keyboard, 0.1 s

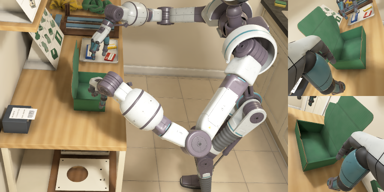R -136 1092 1751, -4 99 -10, -63 -10 -77, 38, tips 21 18 153, 22 98 155, 8 55 94. L -105 1092 1356, -9 99 15, 54 17 -83, 39, tips 22 -17 154, 21 -98 155, 9 -54 92. Base. Camera 1246, 7 61 79, 99 -11 0

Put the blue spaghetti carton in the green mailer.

R> a1 w5 i1 e3 l1
